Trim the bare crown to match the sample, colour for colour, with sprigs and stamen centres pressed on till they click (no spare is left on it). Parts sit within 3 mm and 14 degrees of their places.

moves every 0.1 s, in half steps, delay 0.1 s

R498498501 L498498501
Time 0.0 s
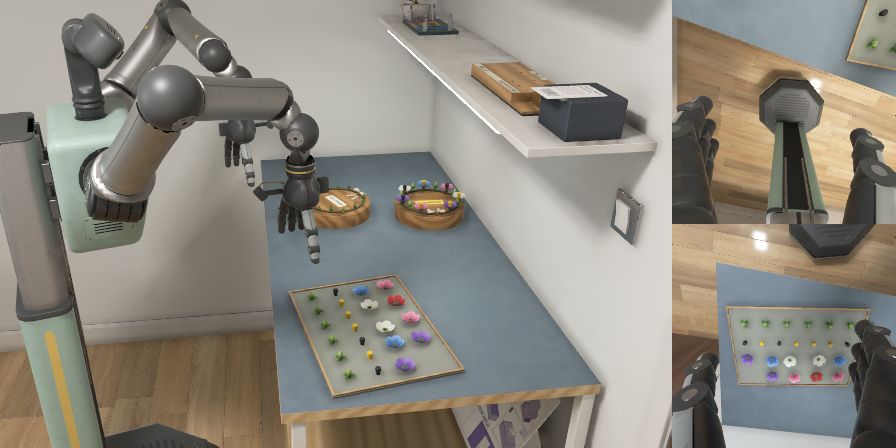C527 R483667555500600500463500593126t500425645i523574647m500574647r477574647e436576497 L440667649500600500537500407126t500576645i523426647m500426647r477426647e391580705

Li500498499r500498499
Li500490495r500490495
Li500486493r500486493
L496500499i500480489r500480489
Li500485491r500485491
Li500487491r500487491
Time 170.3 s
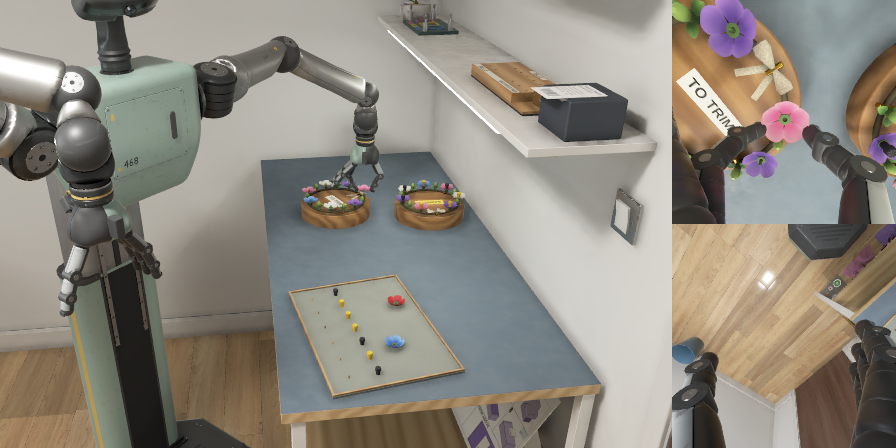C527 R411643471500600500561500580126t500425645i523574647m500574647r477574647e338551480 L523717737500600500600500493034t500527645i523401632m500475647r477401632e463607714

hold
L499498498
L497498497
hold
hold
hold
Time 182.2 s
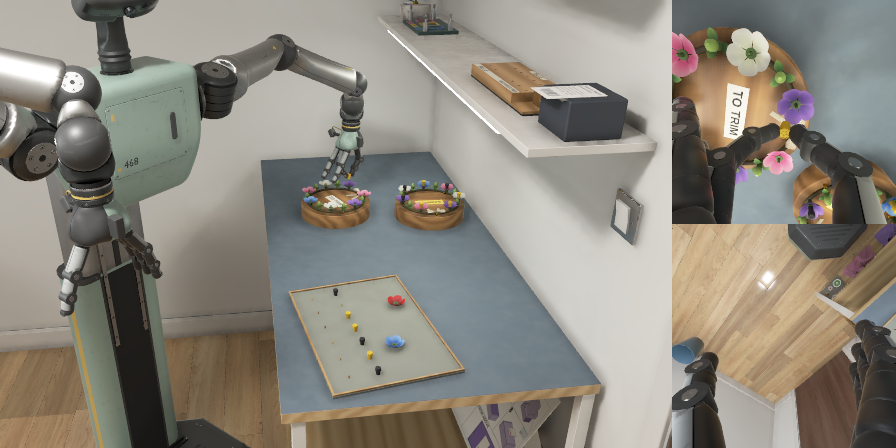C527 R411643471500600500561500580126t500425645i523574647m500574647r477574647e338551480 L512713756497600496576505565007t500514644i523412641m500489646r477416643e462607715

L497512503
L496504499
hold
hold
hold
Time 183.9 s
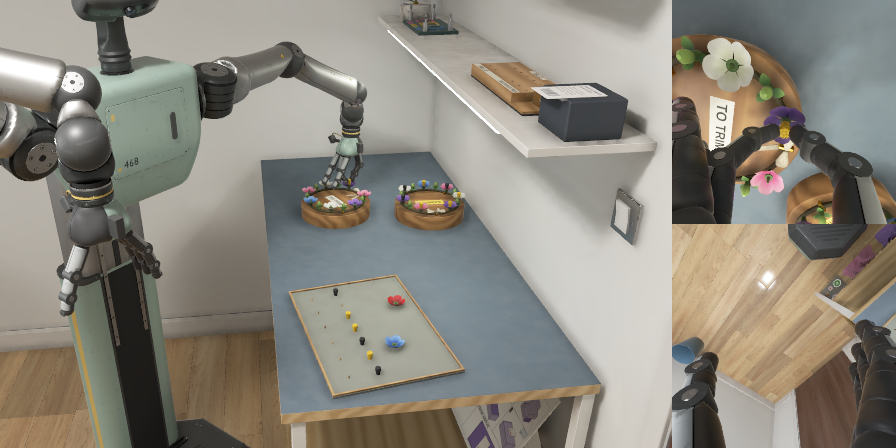C527 R411643471500600500561500580126t500425645i523574647m500574647r477574647e338551480 L512719759497600495575505566007t500514644i523412641m500489646r477416643e466610713

L496498499
hold
hold
L498500499t500487495i500497498m500520491r500494496
L498506499t500479490m500530483
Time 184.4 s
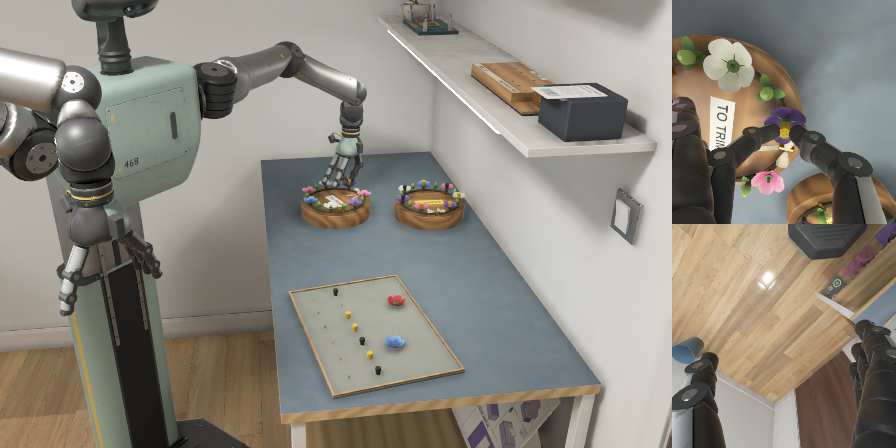C527 R411643471500600500561500580126t500425645i523574647m500574647r477574647e338551480 L512719759497600495575505566007t500514644i523412641m500489646r477416643e465610713

L498508499t500479489i500498499m500531482r500495497
L498508499498500501500t500479489
L498510499r500497498
L498514499
L498514499
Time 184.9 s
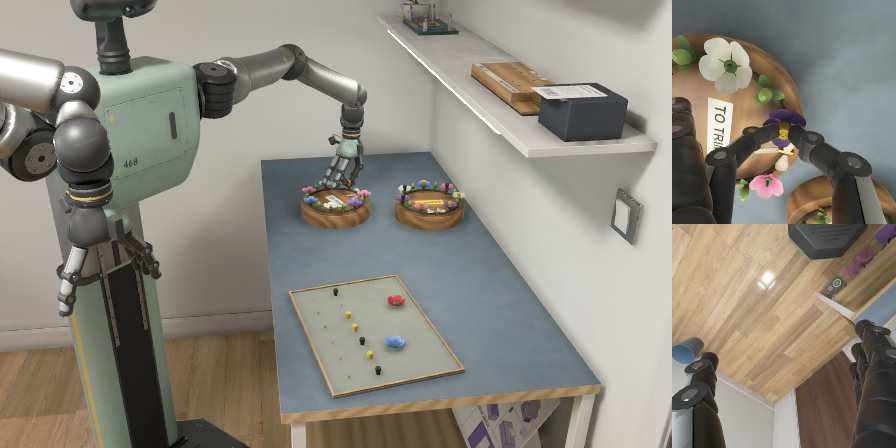C527 R411643471500600500561500580126t500425645i523574647m500574647r477574647e338551480 L512720759496600495575506566005t500512643i523411640m500489646r477411640e468612712

hold
Li500501500m500532481r500501501
hold
Lt500482492i500501501m500529484
L496504499t500492497m500514494r500500499
L496496499t500501500i500499500m500501500
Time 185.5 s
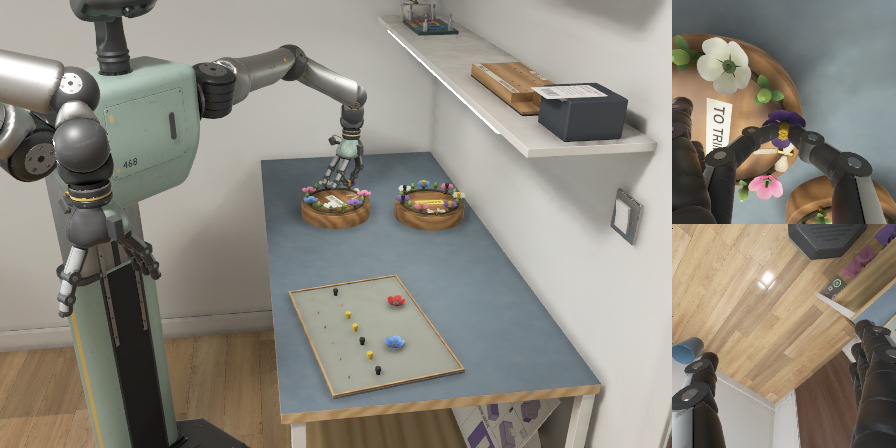C527 R411643471500600500561500580126t500425645i523574647m500574647r477574647e338551480 L512721759496600495575506566005t500512643i523411640m500489646r477412641e468612712

L496494499m500499500
L498494499
L496484499t500500499
L497472497t500501500m500499500
L495468486t500503500m500497500r500495497
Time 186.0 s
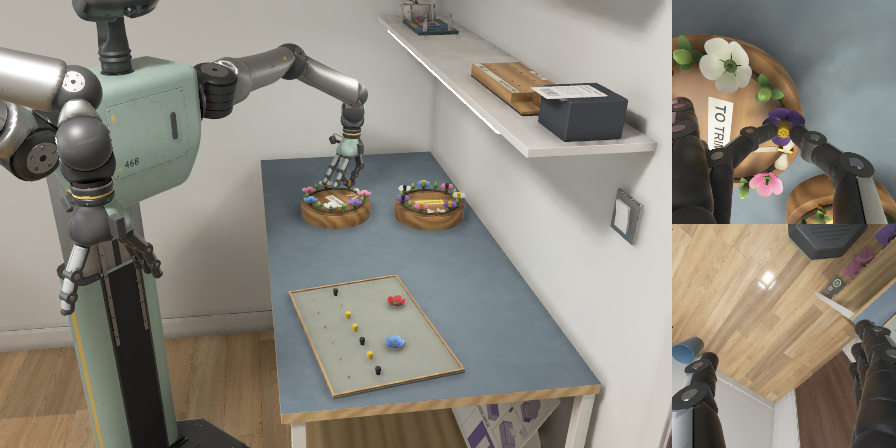C527 R411643471500600500561500580126t500425645i523574647m500574647r477574647e338551480 L512719759496600494575507566010t500514644i523412641m500487646r477416643e467611712

L496468470t500504501i500495497m500495500r500492495
L496478439t500504501i500490492r500487491e454480519
L495492410500498500500t500503501r500491494
L497500394i500492494r500490491
L498504392t500502501i500493494r500492493
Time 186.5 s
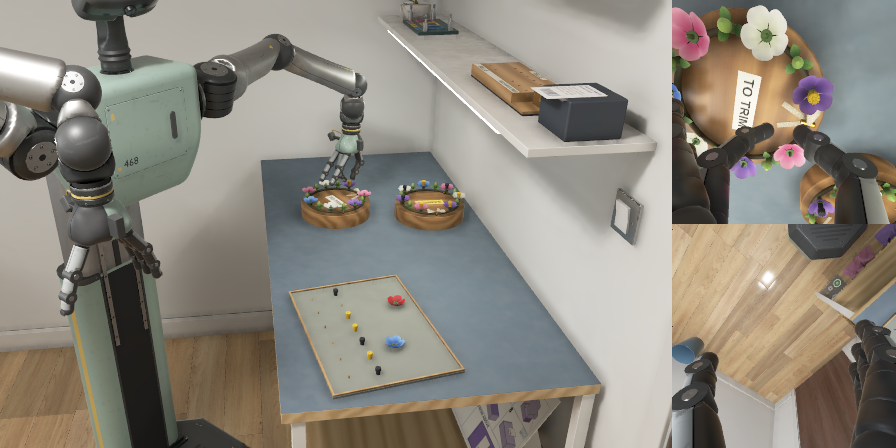C527 R411643471500600500561500580126t500425645i523574647m500574647r477574647e338551480 L511713746496600495575506566018t500518644i523405635m500483646r477406636e456605717

L498506392500500500500
L498508392t500501500e477506508
L496508391
L496506393501500498500
L496506391
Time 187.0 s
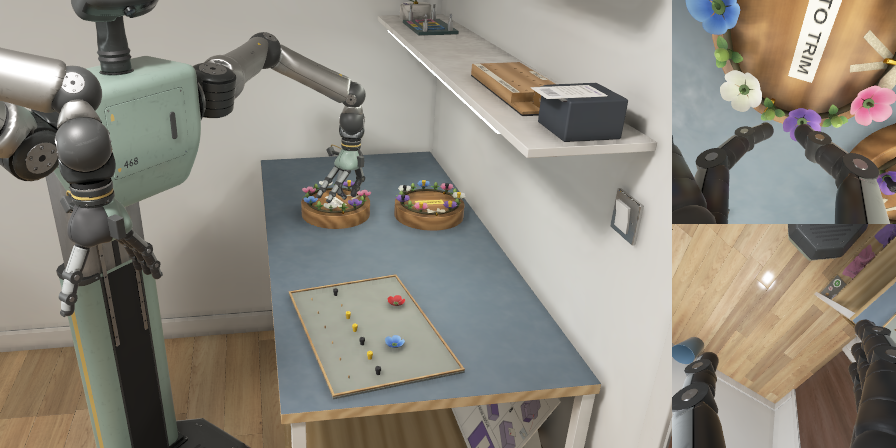C527 R411643471500600500561500580126t500425645i523574647m500574647r477574647e338551480 L511715716497600496575505566020t500520645i523398629m500482646r477398629e449605719

L496506391
L497506394498498499500e524514494
L497506394500498500500e534518490
L496506393e543516487
L496506391500500500500
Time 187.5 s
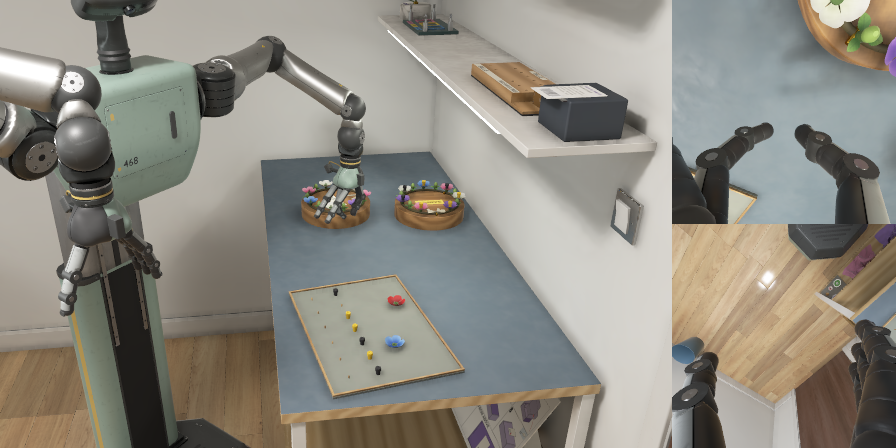C527 R411643471500600500561500580126t500425645i523574647m500574647r477574647e338551480 L510717686498600497574504567020t500520645i523398629m500482646r477398629e455608718

L497506394
L497506394501500498500
L498506392
L498506392
L496506391500498500500
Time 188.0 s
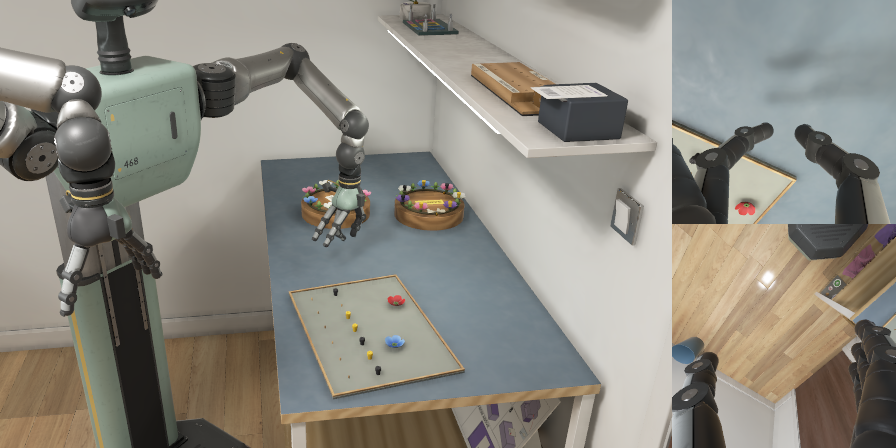C527 R411643471500600500561500580126t500425645i523574647m500574647r477574647e338551480 L509719657498600497574503567020t500520645i523398629m500482646r477398629e472611710

L496506393501498498500
L496506393
L497506394e578514417
L498506392500500500500
L498506392501500498500
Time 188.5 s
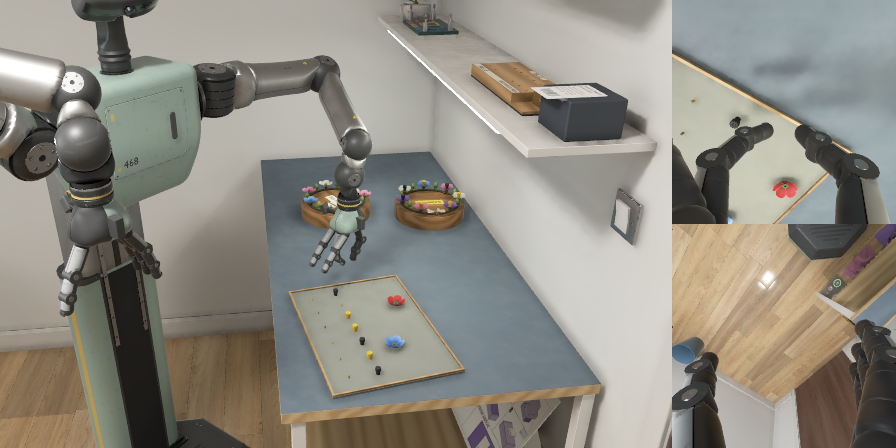C527 R411643471500600500561500580126t500425645i523574647m500574647r477574647e338551480 L508722627499600498573502568020t500520645i523398629m500482646r477398629e493616691

L496508393
L497506394501500498500
L496506400
L498506406501498498500e535510402
L498512431
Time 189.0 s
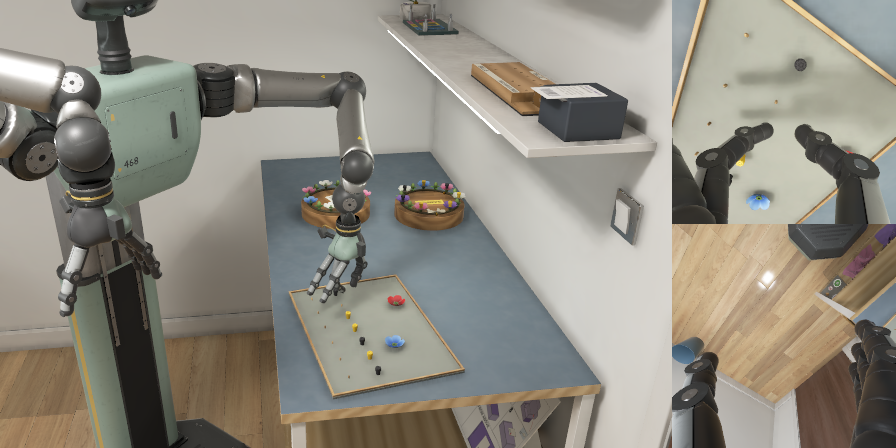C527 R411643471500600500561500580126t500425645i523574647m500574647r477574647e337551480 L507724597500600499573501568020t500520645i523398629m500482646r477398629e508620664

L499518458
L497516481500500500500
hold
L499500502
hold
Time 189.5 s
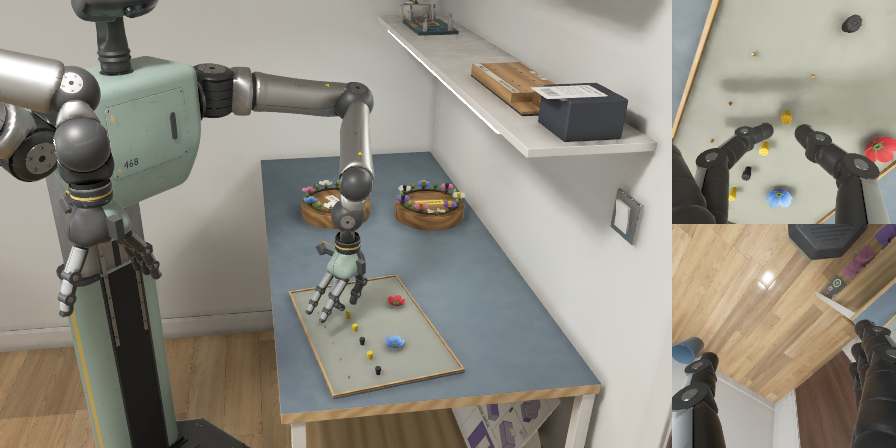C527 R411643471500600500561500580126t500425645i523574647m500574647r477574647e337551480 L507727586500600500572500569020t500520645i523398629m500482646r477398629e511623652

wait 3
L499500502
hold
hold
L499518502
L499536502
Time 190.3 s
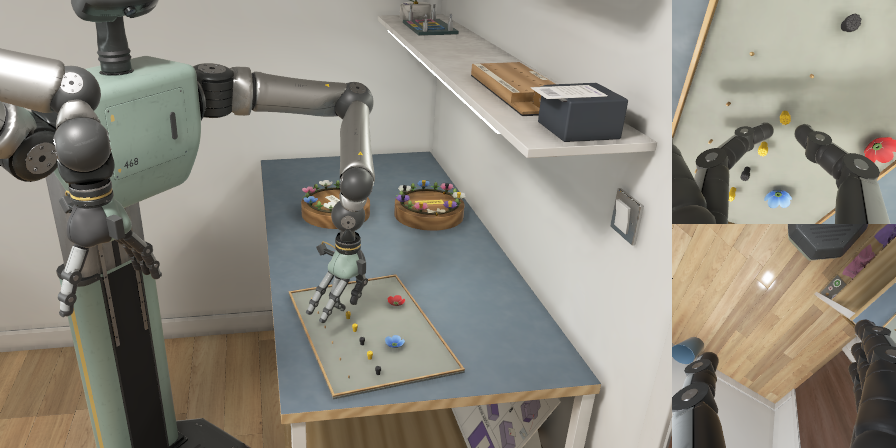C527 R411643471500600500561500580126t500425645i523574647m500574647r477574647e337551480 L507728586500600499572500569020t500520645i523398629m500482646r477398629e511623652

L497530503
L498514501
hold
hold
hold
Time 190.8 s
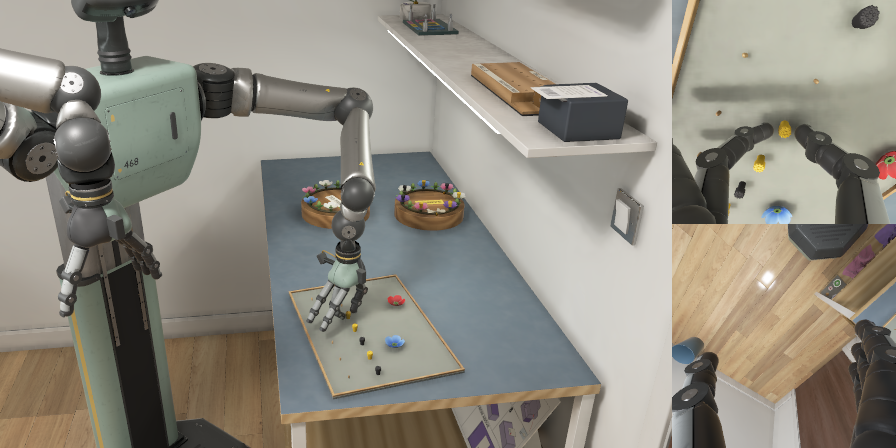C527 R411643471500600500561500580126t500425645i523574647m500574647r477574647e337551480 L507734586500600500572500569020t500520645i523398629m500482646r477398629e510626651

Lt500497500m500502500
Lt500495500m500504500
hold
Lt500495500m500504500
Lt500495500m500504500
Lm500504500
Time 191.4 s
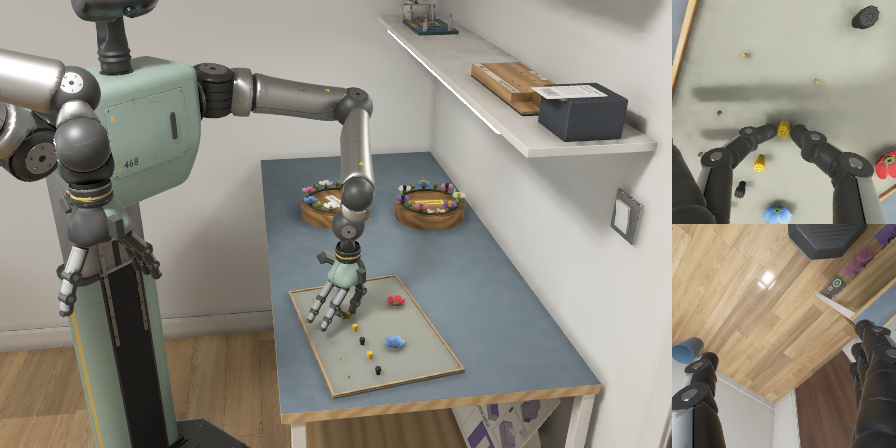C527 R411643471500600500561500580126t500425645i523574647m500574647r477574647e337551480 L507734586500600499572500569011t500515645i523398629m500486646r477398629e510626651

Lt500499499m500502499
Lt500497498i500502502m500507497r500502502
Lt500493497i500506505m500511495r500506505
Lt500492497i500506505m500512495
L499494502i500506505r500506505
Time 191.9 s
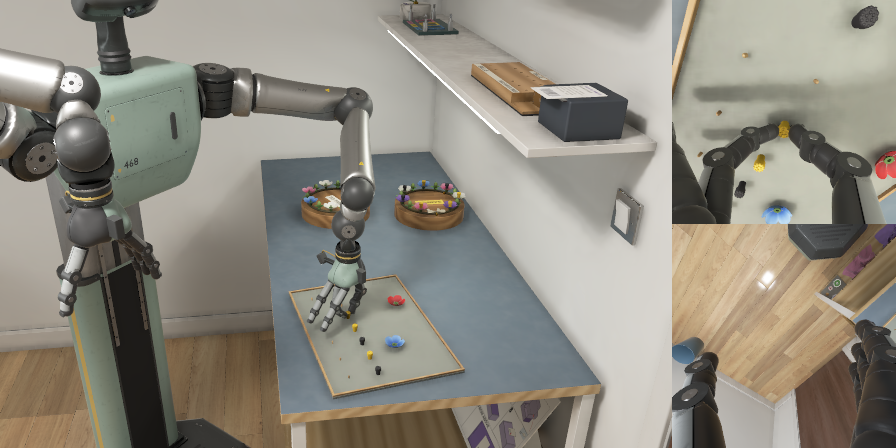C527 R411643471500600500561500580126t500425645i523574647m500574647r477574647e337551480 L507734586500600499572500569008t500513644i523401632m500488646r477401632e510626651

L499482502i500506505r500506505
L497470510500498500500i500507505r500507505
L496464524500494500500i500507505r500507505
L493466548500490500500i500507504
L490474582499486502500i500507504r500505503
